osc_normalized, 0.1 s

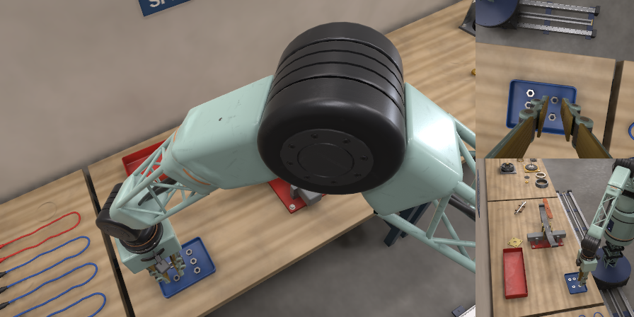R 624 618 68, 0 -1 -100, 3 100 -1, 28. Base. Camera 224 538 960, 57 -23 -79, -48 -87 -9

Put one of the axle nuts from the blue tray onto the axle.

[-0.003, -0.005, -0.069, 0.010, -0.005, -0.012, 0.69, 0.000, 0.000, 0.000]
